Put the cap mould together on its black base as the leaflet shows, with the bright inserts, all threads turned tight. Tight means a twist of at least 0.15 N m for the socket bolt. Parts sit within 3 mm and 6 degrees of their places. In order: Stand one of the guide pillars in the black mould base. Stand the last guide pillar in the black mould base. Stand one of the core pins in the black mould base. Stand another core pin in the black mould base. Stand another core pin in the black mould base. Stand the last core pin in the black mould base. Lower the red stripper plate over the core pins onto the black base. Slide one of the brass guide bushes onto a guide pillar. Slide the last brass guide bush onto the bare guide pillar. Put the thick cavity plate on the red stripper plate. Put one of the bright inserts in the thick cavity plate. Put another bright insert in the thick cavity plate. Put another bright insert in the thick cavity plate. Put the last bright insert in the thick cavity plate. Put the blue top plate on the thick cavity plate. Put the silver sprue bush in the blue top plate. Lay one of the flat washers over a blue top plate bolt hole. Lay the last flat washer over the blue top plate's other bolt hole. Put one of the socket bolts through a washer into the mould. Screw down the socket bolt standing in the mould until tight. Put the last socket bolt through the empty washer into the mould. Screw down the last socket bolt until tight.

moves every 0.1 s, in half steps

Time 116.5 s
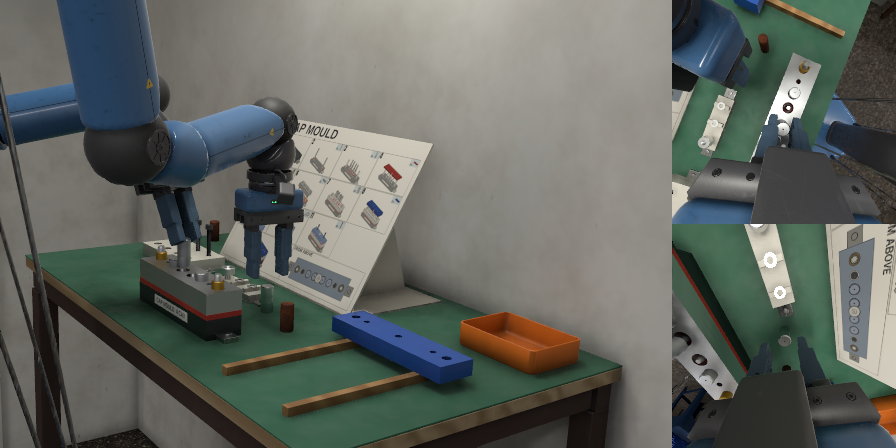C511 R476585572500600500587500550038e440528500 L447572564532590471433500426019e349528568

hold
hold
hold
L497500501
L497502503
L497506501
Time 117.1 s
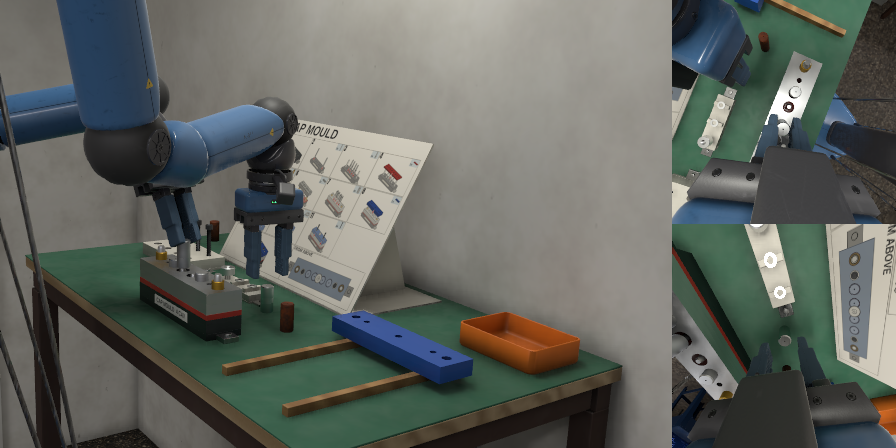C511 R476585571500600500587500550038e440528500 L446573565532590471433500426019e349528568

L498512499
L500510500499500502500
L500506500
hold
hold
hold
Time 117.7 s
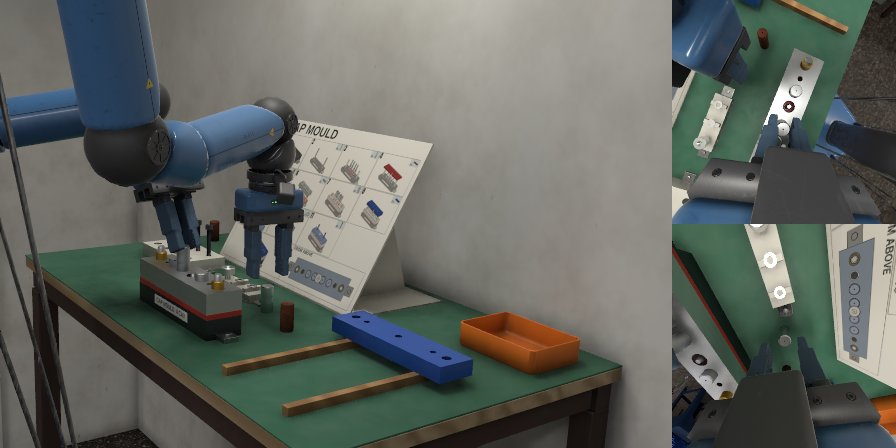C511 R476585571500600500587500550038e440528500 L446575565532590471433499426019e349528568

R500512500 L500510500
R501526503 L500522500
R501528503 L500526500
R499522502 L499522502
R498516499 L500516500
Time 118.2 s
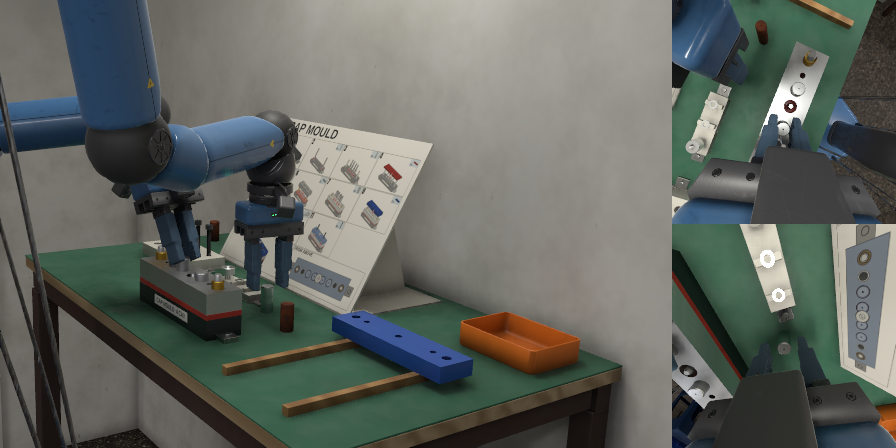C511 R477591572500600500587500550038e440528501 L446580565532590470433499426019e349528568

R500510500 L498508499
L498504499
R500500500
hold
R500500500500500500462 L500498500500500500510
L500498500500500500509
